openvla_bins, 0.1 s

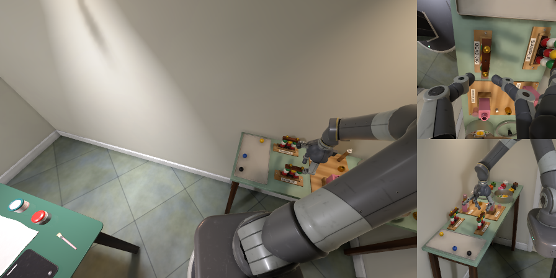R 493 129 848, 0 60 80, 30 -77 57, 35, tips 0 -37 176, 30 125 157, 0 21 178, -30 125 157. Base. Camera 895, 0 -63 -78

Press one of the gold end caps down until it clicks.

128 129 128 129 129 127 32 128 131 128 128 128 128 128 128 128 128 128 128 128 128 128
